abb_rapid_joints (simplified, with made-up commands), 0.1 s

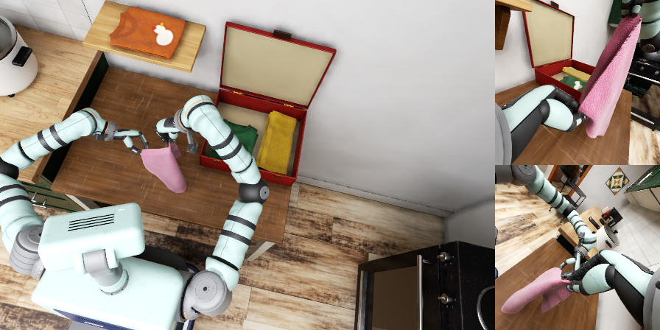R joints 96 32 -27 87 139 -124 32, 471 3 1155, -2 0 -100, 2 100 0, 0, tips 13 33 105, 19 43 106, 4 39 104. L joints 58 66 -37 107 135 -65 41, 471 111 986, -50 -62 -61, -81 58 7, 0, tips 15 -40 101, 18 -46 105, 4 -40 103. Torso joints 189. Base. Camera 75 -221 2036, 40 -2 -92, 23 -96 12
T_ROB_R: MoveAbsJ [96.1,32.2,-26.7,86.9,139.3,-123.6,31.8], v10, fine, tool0;
T_ROB_R: g_MoveTo 0.0;
T_ROB_R: Set_thumb [12.5,32.8,105.4];
T_ROB_R: Set_index [18.5,42.7,105.7];
T_ROB_R: Set_middle [3.6,38.7,104.3];
T_ROB_L: MoveAbsJ [58.0,65.7,-36.8,106.8,135.1,-65.3,41.5], v10, fine, tool0;
T_ROB_L: g_MoveTo 0.0;
T_ROB_L: Set_thumb [15.1,-39.8,101.5];
T_ROB_L: Set_index [17.7,-46.4,104.7];
T_ROB_L: Set_middle [3.9,-40.5,102.9];
Set_torso [188.8];
Set_base [0.0,0.0,0.0];

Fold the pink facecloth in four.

T_ROB_R: MoveAbsJ [95.5,33.4,-27.6,89.5,136.6,-121.3,36.0], v150, fine, tool0;
T_ROB_R: Set_thumb [17.1,67.0,86.9];
T_ROB_R: Set_index [14.5,18.7,92.6];
T_ROB_R: Set_middle [4.4,30.0,99.0];
T_ROB_L: MoveAbsJ [57.3,68.4,-36.0,109.1,133.1,-63.7,42.7], v150, fine, tool0;
T_ROB_L: Set_thumb [16.7,-59.7,90.2];
T_ROB_L: Set_index [16.3,-27.6,95.4];
T_ROB_L: Set_middle [4.2,-36.6,100.4];
Set_base [-0.2,0.1,0.0];
